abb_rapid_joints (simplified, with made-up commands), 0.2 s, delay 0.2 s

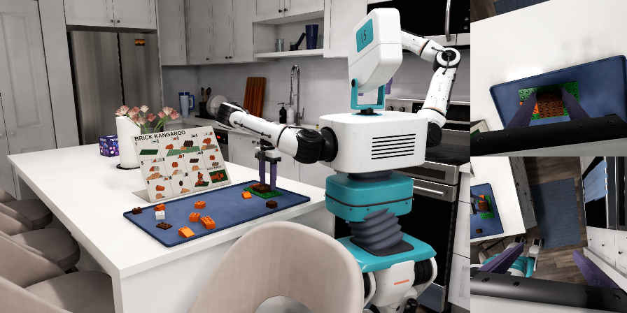R joints -14 147 50 78 144 -115 34, 353 -261 422, 0 0 -100, 0 -100 0, 128. L joints 112 39 -118 102 -76 73 -20, 463 192 30, 1 0 -100, -97 -23 -1, 62. Torso joints 370. Base. Camera -1009 858 527, 92 -32 -22, -34 -94 -2
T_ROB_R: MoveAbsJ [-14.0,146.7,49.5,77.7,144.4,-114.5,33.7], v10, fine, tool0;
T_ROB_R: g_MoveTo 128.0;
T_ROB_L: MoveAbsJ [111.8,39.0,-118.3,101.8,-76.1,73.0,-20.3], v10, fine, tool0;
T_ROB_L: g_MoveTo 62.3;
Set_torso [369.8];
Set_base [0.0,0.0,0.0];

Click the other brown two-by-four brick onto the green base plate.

T_ROB_R: MoveAbsJ [-14.0,146.9,49.5,77.3,144.4,-114.7,33.6], v10, fine, tool0;
T_ROB_L: MoveAbsJ [112.0,39.2,-118.1,102.3,-76.2,73.1,-19.9], v10, fine, tool0;
T_ROB_L: g_MoveTo 75.3;
Set_base [0.1,0.0,0.0];
